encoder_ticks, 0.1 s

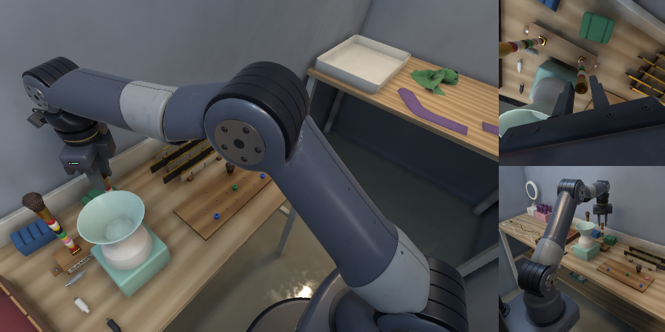R joints -10 56 40 0 84 153, 668 111 184, 0 0 -100, 61 -79 0, 28. Torso joints 512. Base. Camera 225 267 659, 33 -59 -73, -82 -56 8
1931,2685,2507,2050,2998,3784,28,512,0,0,2048

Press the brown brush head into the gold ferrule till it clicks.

1931,2680,2491,2050,3020,3784,42,512,0,0,2048
